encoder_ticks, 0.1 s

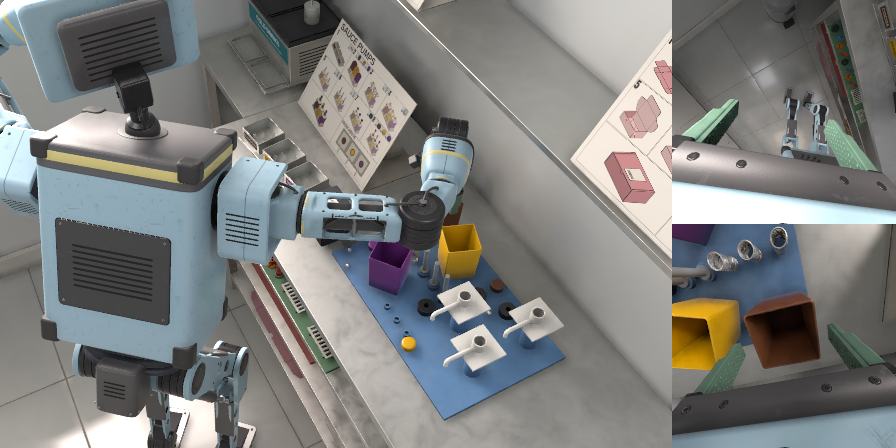R joints 97 86 -76 86 -91 86 -128, 415 -614 140, -1 -1 -100, 79 62 -1, 106. L joints 136 53 -68 119 122 -116 76, 357 243 408, 0 0 -100, 0 -100 0, 110. Torso joints 418. Base. Camera -948 -633 1578, 64 14 -76, 22 -97 1
3151,3030,1186,3031,1009,3028,592,106,3594,2646,1273,3398,3434,734,2912,110,418,0,0,2048

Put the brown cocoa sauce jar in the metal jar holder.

3120,3020,1172,3020,1008,2983,590,106,3595,2647,1273,3398,3434,734,2912,110,418,0,0,2048
